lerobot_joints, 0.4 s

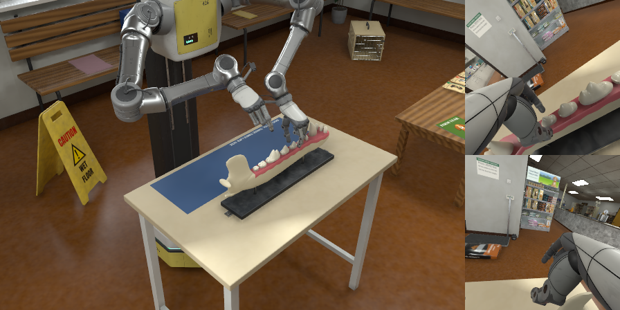R joints 45 50 -54 122 12 -83 105, 682 -177 301, 38 27 -88, 86 -45 24, 35, tips 13 15 134, 16 86 136, 7 47 80, -11 44 71. L joints 97 25 -124 100 41 -54 129, 670 -9 150, 3 1 -100, -100 -5 -4, 20, tips 14 -25 134, 16 -74 136, 7 -48 72, -11 -44 65. Torso joints 854. Base. Camera 1541 -1135 1064, -60 56 -57, 69 73 -1
{"right_j1.pos": 45.4, "right_j2.pos": 50.3, "right_j3.pos": -54.4, "right_j4.pos": 121.8, "right_j5.pos": 12.3, "right_j6.pos": -82.6, "right_j7.pos": 105.4, "right_grip.pos": 34, "right_thumb_x.pos": 12.8, "right_thumb_y.pos": 15.3, "right_thumb_z.pos": 133.5, "right_index_x.pos": 16.1, "right_index_y.pos": 86.2, "right_index_z.pos": 135.5, "right_middle_x.pos": 7.0, "right_middle_y.pos": 47.0, "right_middle_z.pos": 80.1, "right_ring_x.pos": -10.6, "right_ring_y.pos": 43.8, "right_ring_z.pos": 71.3, "left_j1.pos": 96.7, "left_j2.pos": 24.7, "left_j3.pos": -124.4, "left_j4.pos": 99.7, "left_j5.pos": 40.6, "left_j6.pos": -54.3, "left_j7.pos": 128.9, "left_grip.pos": 19, "left_thumb_x.pos": 14.3, "left_thumb_y.pos": -24.8, "left_thumb_z.pos": 134.1, "left_index_x.pos": 16.3, "left_index_y.pos": -73.7, "left_index_z.pos": 135.9, "left_middle_x.pos": 6.7, "left_middle_y.pos": -47.8, "left_middle_z.pos": 71.7, "left_ring_x.pos": -10.8, "left_ring_y.pos": -44.4, "left_ring_z.pos": 65.0, "t1.pos": 853.8, "forward.pos": 0.0, "left.pos": 0.0, "turn_left.pos": 0.0}

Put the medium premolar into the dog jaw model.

{"right_j1.pos": 45.3, "right_j2.pos": 50.3, "right_j3.pos": -54.5, "right_j4.pos": 121.7, "right_j5.pos": 12.2, "right_j6.pos": -82.5, "right_j7.pos": 105.4, "right_grip.pos": 34, "right_thumb_x.pos": 12.9, "right_thumb_y.pos": 15.0, "right_thumb_z.pos": 133.5, "right_index_x.pos": 16.1, "right_index_y.pos": 87.0, "right_index_z.pos": 135.2, "right_middle_x.pos": 7.0, "right_middle_y.pos": 47.1, "right_middle_z.pos": 80.2, "right_ring_x.pos": -10.6, "right_ring_y.pos": 43.8, "right_ring_z.pos": 71.4, "left_j1.pos": 103.0, "left_j2.pos": 29.5, "left_j3.pos": -123.5, "left_j4.pos": 115.5, "left_j5.pos": 39.2, "left_j6.pos": -59.7, "left_j7.pos": 132.6, "left_grip.pos": 35, "left_thumb_x.pos": 12.3, "left_thumb_y.pos": -13.6, "left_thumb_z.pos": 134.1, "left_index_x.pos": 16.2, "left_index_y.pos": -86.6, "left_index_z.pos": 135.9, "left_middle_x.pos": 6.8, "left_middle_y.pos": -47.3, "left_middle_z.pos": 78.9, "left_ring_x.pos": -10.8, "left_ring_y.pos": -43.3, "left_ring_z.pos": 71.1, "t1.pos": 854.9, "forward.pos": 0.1, "left.pos": 0.0, "turn_left.pos": 0.0}
